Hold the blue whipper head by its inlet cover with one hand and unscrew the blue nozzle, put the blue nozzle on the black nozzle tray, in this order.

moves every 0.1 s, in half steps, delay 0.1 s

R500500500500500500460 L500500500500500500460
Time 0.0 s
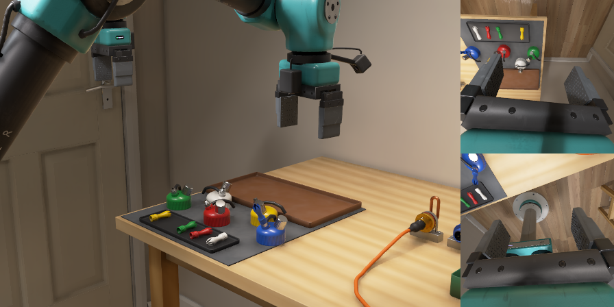C515 R531561502500600500556500417094 L436553582500600500444500583094

R501502502502496500460 L503502497500504500460
R502506507504492499461 L508506494501510502460
R505514514506484500500 L519512488505520503460
R505522520511472499500 L530518479509534506468
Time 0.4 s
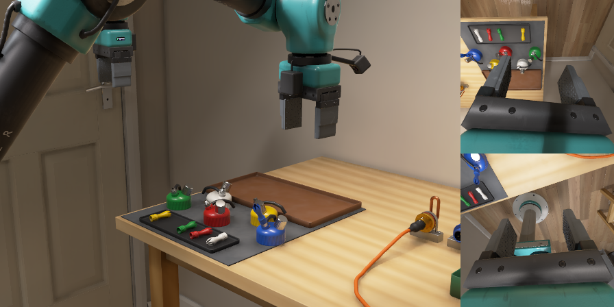C515 R531562504500600502561502421062 L438554581498600501451498587063

R510528527517462498500 L540522471511544507500
R510532533519456499500 L547526468511552507500
R509536537519454499500 L550528465512556509500
R510534535519454497500 L550530465512556509500
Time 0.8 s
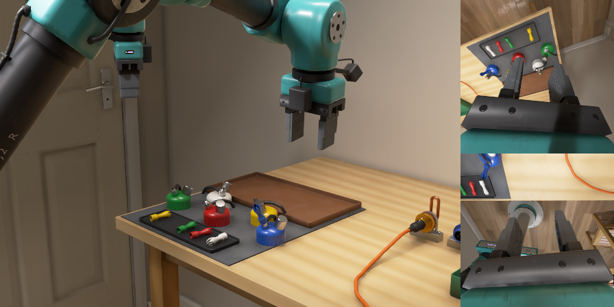C515 R533570511498599515583510445050 L448560574494599511488488599040

R510534533521454497500 L550530465513556507500
R510536535521454499500 L552528465513556507500
R510534535521454499500 L552528464512556509500
R508534535521452497500 L552530465512556509500
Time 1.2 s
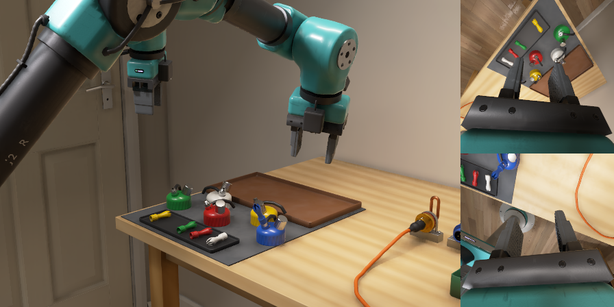C515 R536577518492595529597515479050 L459566566495597523531480593040

R508534533519452497500 L552528465513556507500
R508536535519452499500 L552528464513556507500
R508534535521454499500 L552528464512556509500
R508536533521454499500 L554528464512558509500
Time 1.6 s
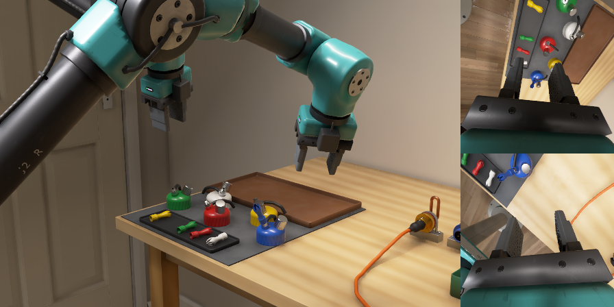C515 R538585526481590538598513517050 L471572558501594533568476569040

R506536532519454497500 L552528465513556507500
R504536534521452497500 L552530464513556507500
R504536532521452499500 L552528464513556507500
R505536530519454499500 L554530464512556509500
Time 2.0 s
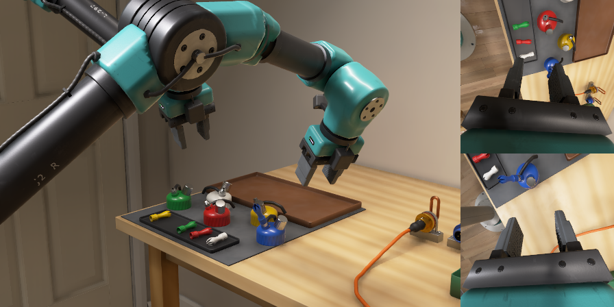C515 R539593533468585542585506552050 L482579550510591539592476532040

R501538531521454499500 L554532466512556509500
R497538530521454499500 L554532466513556507500
R493538529519452499500 L555536470513558507500
R491538527519452497500 L554540472513558507500
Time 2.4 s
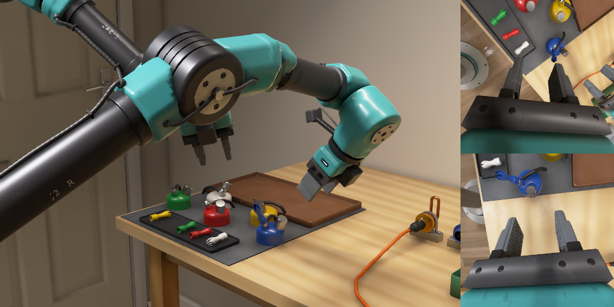C515 R538601540454579540561495579050 L494586543522589541598482487040

R488540524521454497500 L550544480513556507500
R483538520521456499500 L546546489510554509500
R479534518516460500500 L537548499508548508500
R480526514513466499500 L527540507509538504500
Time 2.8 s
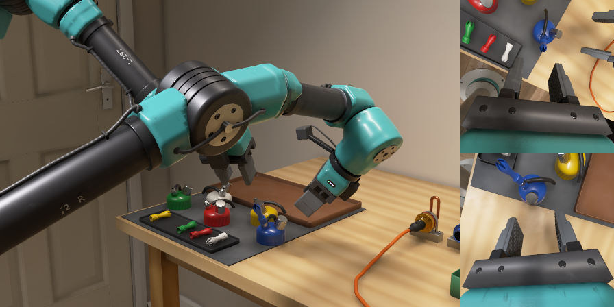C515 R535609544442574534532482593050 L504596539532587537585491449040

R484520508509478498500 L518532511506524501500
R484516506504490499500 L512526511
R489510503 L504516507500502500500
L501506504
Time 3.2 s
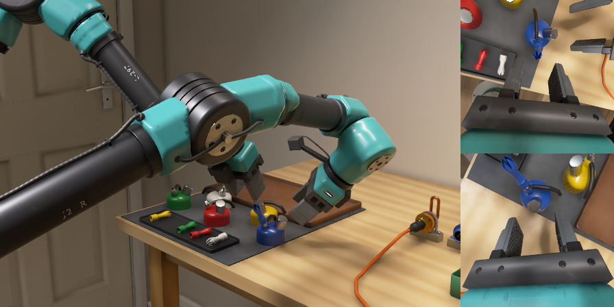C515 R532612546439573531522478595050 L507602541535587536579493439040

hold
hold
R496506501500500500486 L503506503500500500490
R489512503 L505512503
R484518506 L509520506
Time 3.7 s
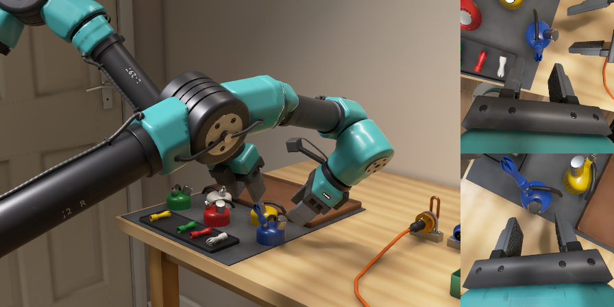C515 R531614546439573531522478595041 L508603542535587536579493439030

R480522505 L511524507
R480524507 L512528509
R482520508 L512526511
R486518507 L512528511
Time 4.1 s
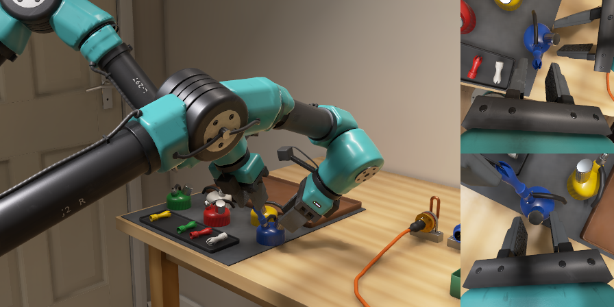C515 R526619548439573531522478595036 L510609544535587536579493439030

R488514505 L512526511
R493508504 L510524511
R495506503500500500464 L508524510
L506518508
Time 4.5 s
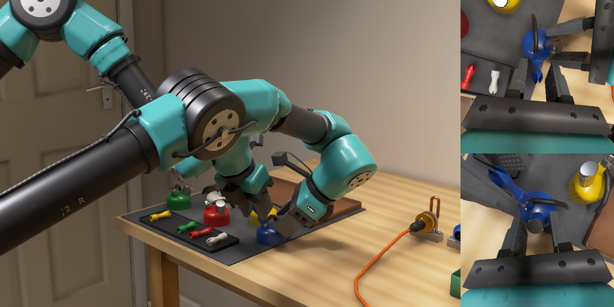C515 R524621549439573531522478595035 L513614546535587536579493439030

L507512506
L505510503
hold
L500502500
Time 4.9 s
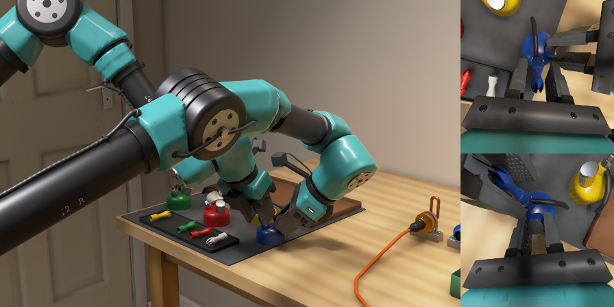C515 R524621549439573531522477595021 L514617547535587536579493439030

hold
hold
L501502502498500501500
L503504503495500503470
hold
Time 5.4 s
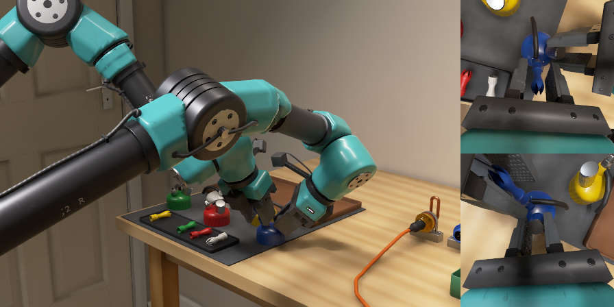C515 R524621549439573531522477595021 L514617547534588534579493439025

hold
hold
hold
hold
L500500500499494498500
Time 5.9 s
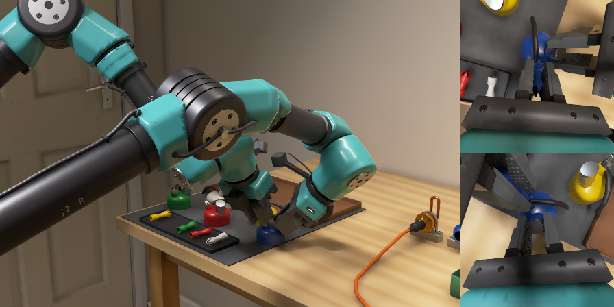C515 R524621549439573531522477595021 L514617547534588534579493440014

L500500502485464486500
L500500502472430472500
L500500502465412467500
L500500500465408465500
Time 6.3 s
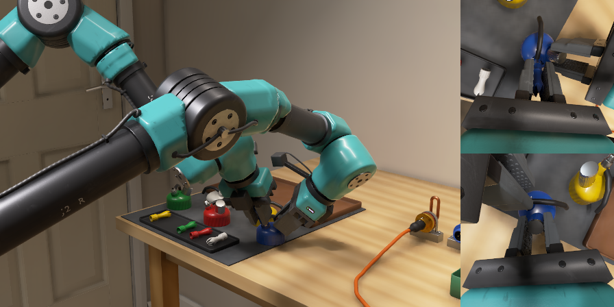C515 R524621549439573531522477595021 L514617547534588533593475472014

L500500500465408465500
L500500500465408467500
L500500500465410467500
L500500500465410465500
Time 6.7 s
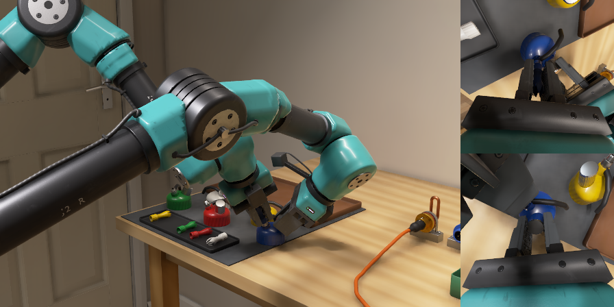C515 R524621549439573531522477595021 L514617547534588534577453544014

L500500500465412467500
L500500500463410466500
L500500500464410464500
L500500500465412467500
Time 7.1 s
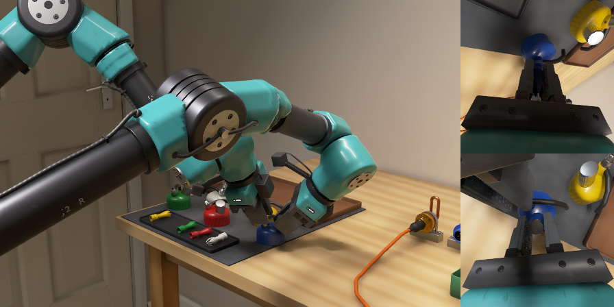C515 R524621549439573531522478595021 L514617547534588534516459590014

L500500500465410467500
L500500500464410464500
L500500500464410464500
L500500500463412466500
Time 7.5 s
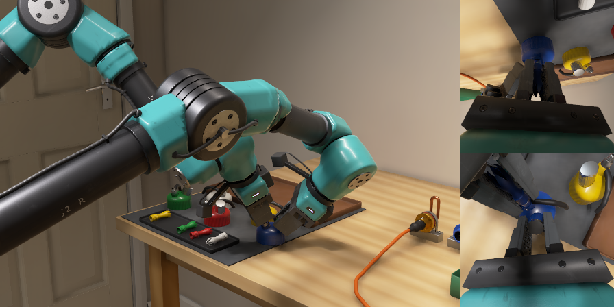C515 R524621549439573531522478595021 L514617548534588534447488584014

L500502500465412465500
L500502500465412465500
L500500500464410464500
L500500500464410464500
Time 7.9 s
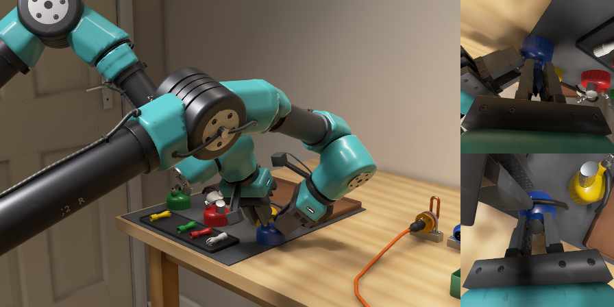C515 R524621549439573531522477595021 L514617547534588535408524530014

L500500500467418467500
L500500500479450478500
L500500500492482492500
hold
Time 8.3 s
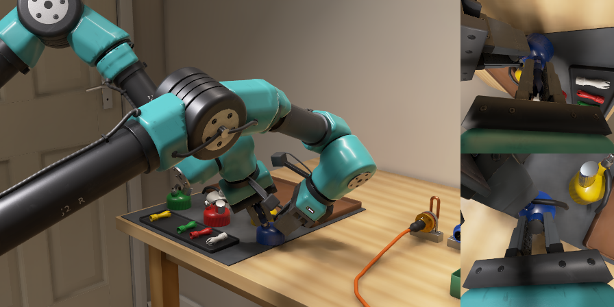C515 R524621549440573531522478595021 L514617547534588534412542479014

hold
L500500500500502500510
hold
hold
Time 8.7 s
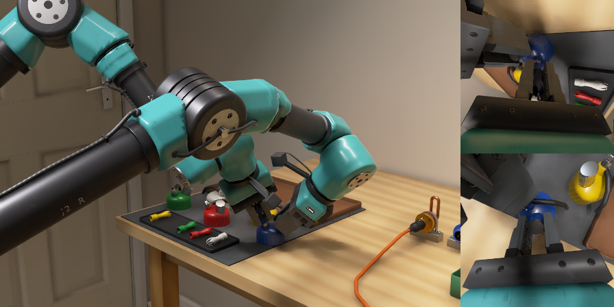C515 R524621549439573531522477595021 L514617547533588534412542478019

hold
L500500500501506502500
L500500500515538514500
L500500500528572528500
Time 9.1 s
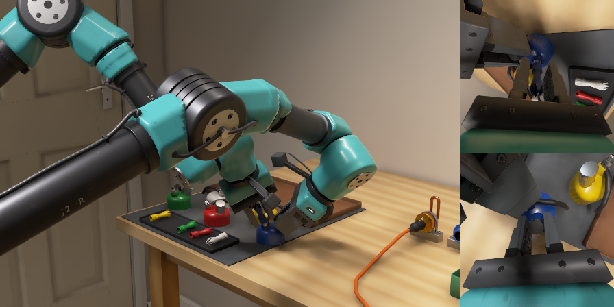C515 R524621549439573531522477595021 L514617547534588534410540485024

L500500500535588535500
L500500500536592536500
L500500500535592535500
L500500500535592535500
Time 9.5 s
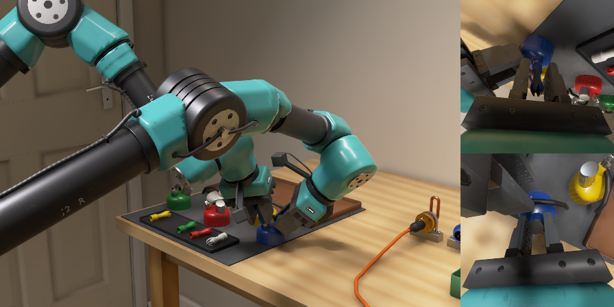C515 R524621549439573531522477595021 L514617547534588534416512552024

L500500500536592536500
L500500500536590536500
L500502500536592536500
L500500500535592535500
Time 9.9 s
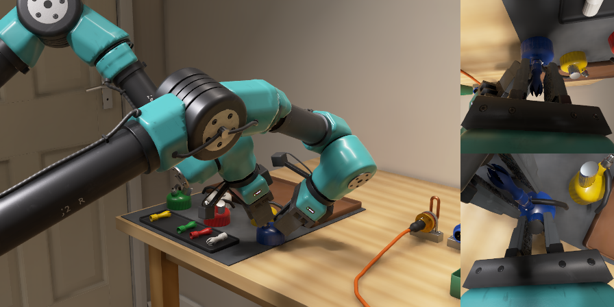C515 R524621549439573531522477595021 L514617547534588534471476592024

L500500500536592536500
L500500500536590536500
L500500500536592536500
L502500500536592536500
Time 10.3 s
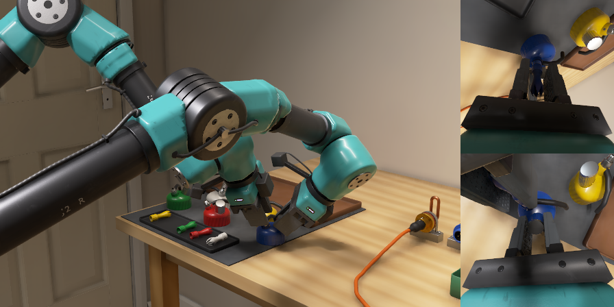C515 R524621549439573531522477595021 L514617547534588534544454577024

L500500500535590535500
L500500500535590535500
L500498500536592536500
L500500500536594536500
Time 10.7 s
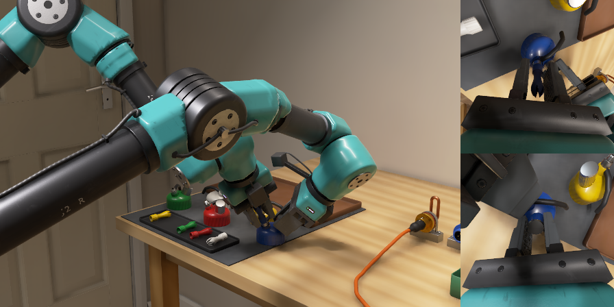C515 R524621549439573531522477595021 L514617548534588534590460515024

L500500500535592535500
L500500500535590535500
L500500500536592536500
L500500500536592536500
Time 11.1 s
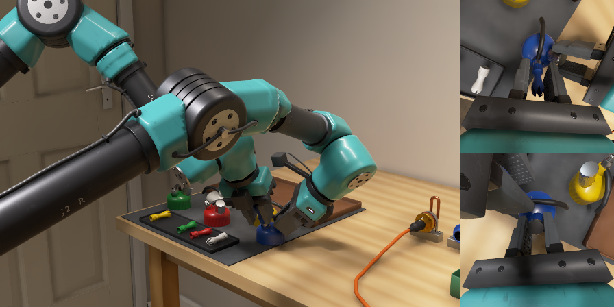C515 R524621549439573531522477595021 L514617547533588534582490444024

L500500500535592535500
L500500500536594536500
L500500500537592534500
L500500500535592535500
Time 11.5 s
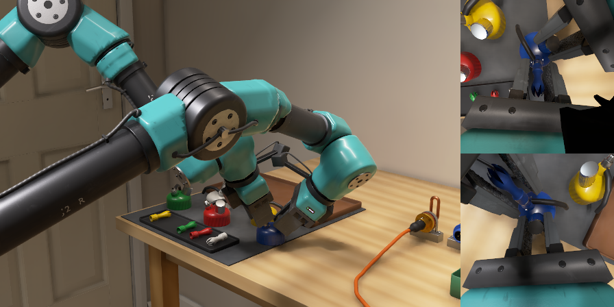C515 R524621549439573531522477595021 L514617547534588534525527407024

L500500500535590535500
L502500500525562525500
L500500500510528511500
hold
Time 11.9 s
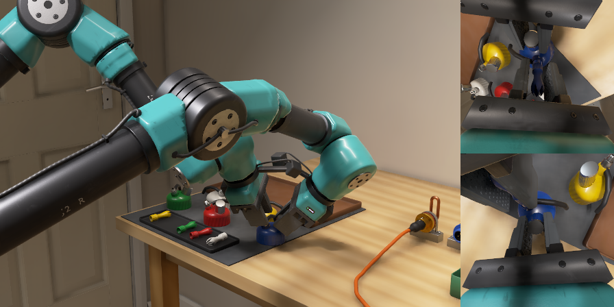C515 R524621549439573531522477595021 L514617548533588534467545417024

L500500500500500500476
hold
hold
hold
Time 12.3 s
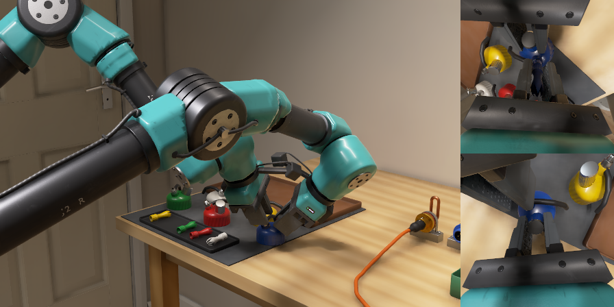C515 R524621549439573531522477595021 L514617547534588534466544417015

hold
hold
L500500500485460484500
L500500500470422470500
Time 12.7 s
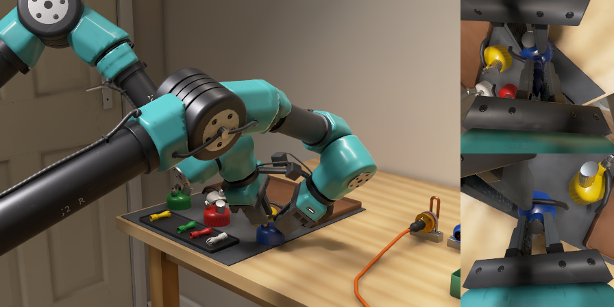C515 R524621549439573531522477595021 L514617547534588534478542412014

L500500500464408464500
L500500500464408464500
L500500500465408465500
L500500500464408464500
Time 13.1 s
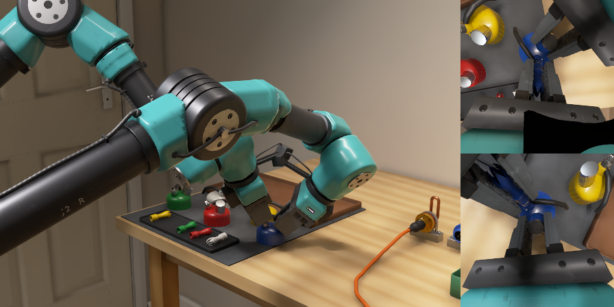C515 R524621549439573531522477595021 L514617547534588534551514415014

L500500500464410464500
L500500500464406464500
L500500500464406464500
L500500500464408464500
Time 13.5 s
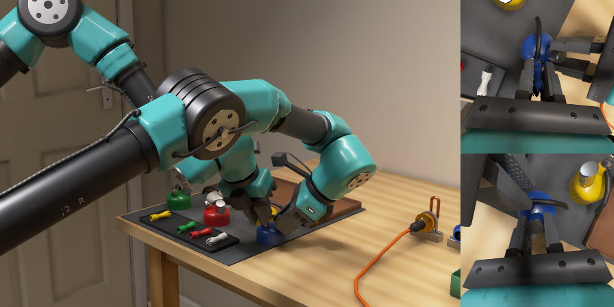C515 R524621549439573531522477595021 L514617547534588534592476469014

L500500500464410464500
L500500500464410464500
L500500500464408464500
L500500500464408464500
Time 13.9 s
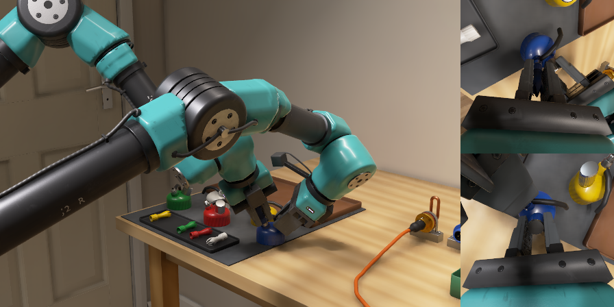C515 R524621549439573531522477595021 L514617547534588534578454541014

L500500500464408464500
L500500500464408464500
L500500500464410464500
L500500500464410464500
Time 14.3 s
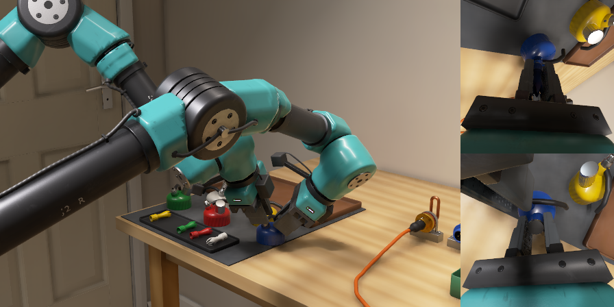C515 R524621549439573531522477595021 L514617547534588534518458589014

L500500500464408464500
L500500500464408464500
L500500500464408462500
L500500500464408462500
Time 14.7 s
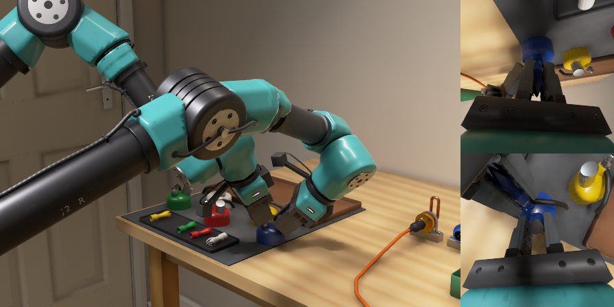C515 R524621549439573531522477595021 L514617547533588534446488583014

L500500500464408464500
L500500500464410464500
L500500500465410465500
L500500500465408465500
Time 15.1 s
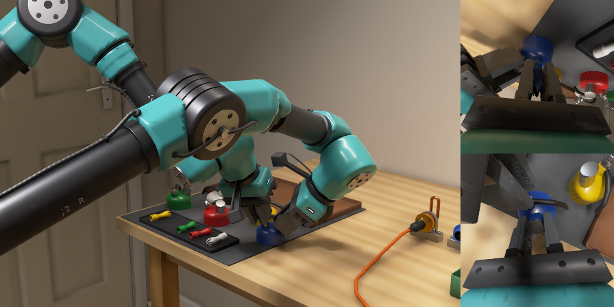C515 R524621549439573531522477595021 L514617547533588534407525527014

L500500500465410465500
L500500500476438473500
L500500500490474489500
hold
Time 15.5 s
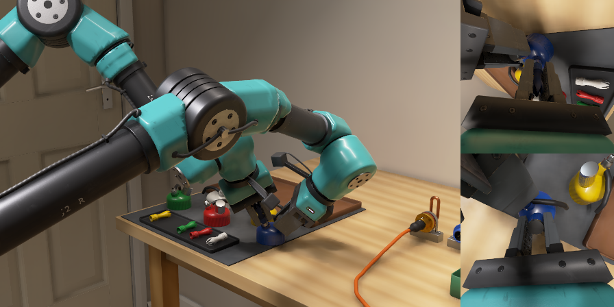C515 R524621549439573531522477595021 L514617547533588534412542478014

hold
L500500500500500500510
hold
hold
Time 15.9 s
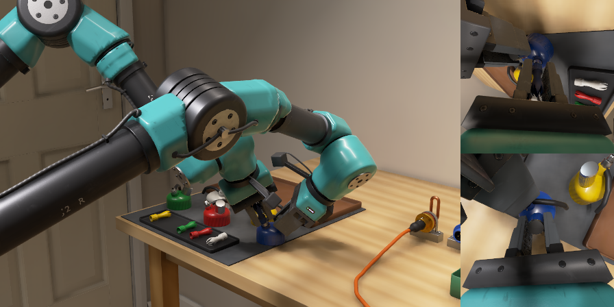C515 R524621549439573531522477595021 L514617547533588534412542478024

hold
L500500500505512503500
L500500500518546517500
L500500500530578530500
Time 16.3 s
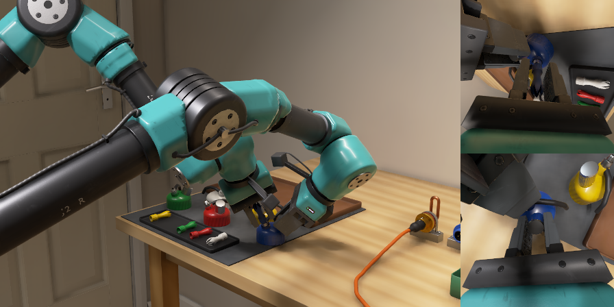C515 R524621549439573531522477595021 L514617547534588534408538494024

L500500500535592535500
L500500500536592536500
L500500500536592536500
L500500500535590535500
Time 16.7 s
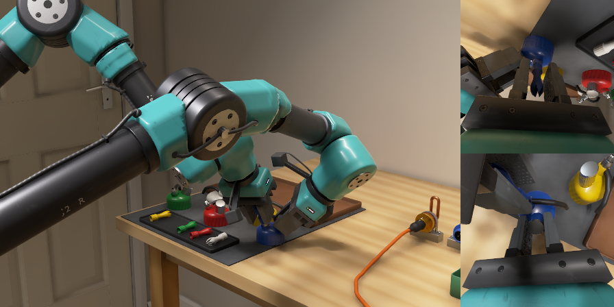C515 R524621549439573531522477595021 L514617547534588534422506563024

L500500500536592536500
L500500500536594536500
L500500500536592536500
L500500500536590536500
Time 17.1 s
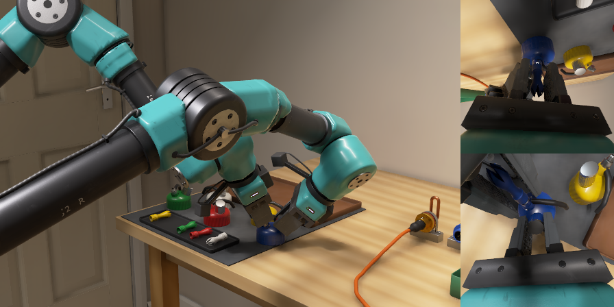C515 R524621549439573531522477595021 L514617547534588534484470594024

L500500500536592536500
L500500500536592536500
L500500500536592536500
L500500500536592536500
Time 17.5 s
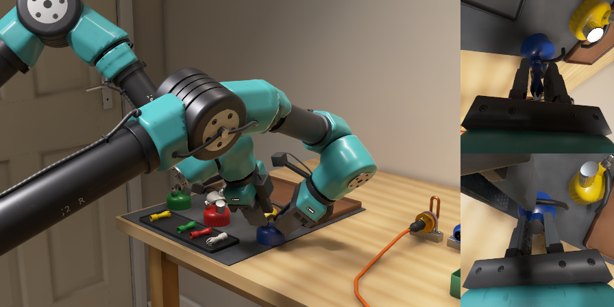C515 R524621549439573531522477595021 L514617547534588534555452569024

L500500500536592536500
L500500500536592536500
L500500500536592536500
L500500500535590535500
